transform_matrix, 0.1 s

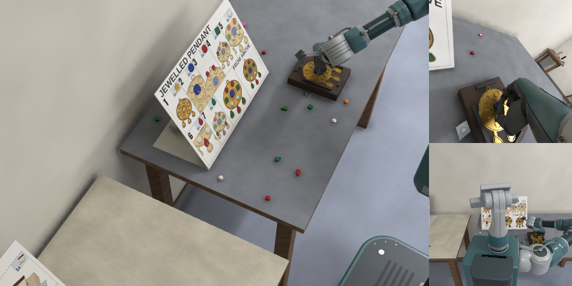R 539 -257 38, 0 0 -100, 64 -77 0, 0, tips 17 40 105, 20 51 106, 6 44 72, -10 40 64, -21 39 58. Base. Camera 42 974 1471, 35 -46 -81, -82 -56 -3
matrix: 0.770 0.638 0.005 0.539 0.638 -0.770 -0.002 -0.257 0.003 0.004 -1.000 0.038; gripper: 0.000; thumb: 0.017 0.040 0.105; index: 0.020 0.051 0.106; middle: 0.006 0.044 0.072; ring: -0.010 0.040 0.064; little: -0.021 0.039 0.058
base: 0.000 0.000 0.000

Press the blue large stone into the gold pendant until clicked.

matrix: 0.769 0.639 -0.003 0.538 0.639 -0.769 -0.001 -0.257 -0.003 -0.001 -1.000 0.029; thumb: 0.019 0.055 0.096; index: 0.023 0.037 0.098; middle: 0.006 0.044 0.069; ring: -0.010 0.040 0.061; little: -0.020 0.039 0.056
